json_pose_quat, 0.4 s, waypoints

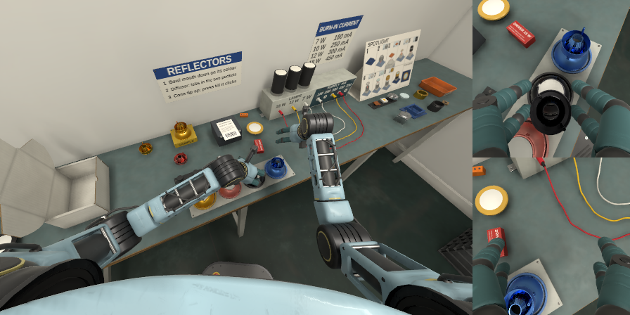R 615 -199 921, 53 -1 -85, -2 -100 0, 112, tips 19 -66 131, 19 66 131, -19 66 131, -19 -66 131. L 466 -33 892, 50 -35 -79, -57 -82 0, 48, tips 19 33 131, 19 -32 131, -19 -34 131, -19 33 131. Base. Camera 126 5 1456, 58 4 -82, 7 -100 0
{"right": {"position": [0.615, -0.199, 0.921], "rotation": [0.004, 0.961, -0.011, 0.277], "gripper": 0.112, "thumb": [0.019, -0.066, 0.131], "index": [0.019, 0.066, 0.131], "middle": [-0.019, 0.066, 0.131], "ring": [-0.019, -0.066, 0.131]}, "left": {"position": [0.466, -0.033, 0.892], "rotation": [0.098, 0.903, -0.282, 0.307], "gripper": 0.048, "thumb": [0.019, 0.033, 0.131], "index": [0.019, -0.032, 0.131], "middle": [-0.019, -0.034, 0.131], "ring": [-0.019, 0.033, 0.131]}, "base": [0.000, 0.000, 0.000]}

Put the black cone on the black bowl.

{"right": {"position": [0.616, -0.199, 0.921], "ring": [-0.019, -0.066, 0.132]}, "left": {"position": [0.480, -0.056, 0.881], "rotation": [0.099, 0.903, -0.284, 0.307], "thumb": [0.019, 0.032, 0.132], "middle": [-0.019, -0.019, 0.129], "ring": [-0.019, 0.018, 0.129]}}
